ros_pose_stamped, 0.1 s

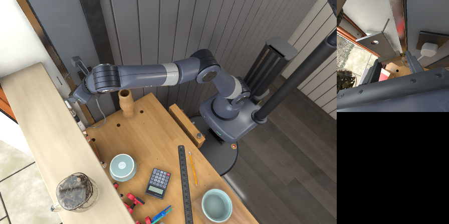R 703 -275 382, 37 -59 -72, -85 -52 -2, 56. Camera 721 238 1020, -33 -35 -87, -80 59 7
pose: {position: {x: 0.7030, y: -0.2746, z: 0.3822}, orientation: {x: 0.807, y: -0.457, z: 0.329, w: 0.176}}
gripper: {position: 0.0564}

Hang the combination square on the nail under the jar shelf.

pose: {position: {x: 0.7100, y: -0.2845, z: 0.3605}, orientation: {x: 0.803, y: -0.474, z: 0.316, w: 0.175}}
gripper: {position: 0.0470}
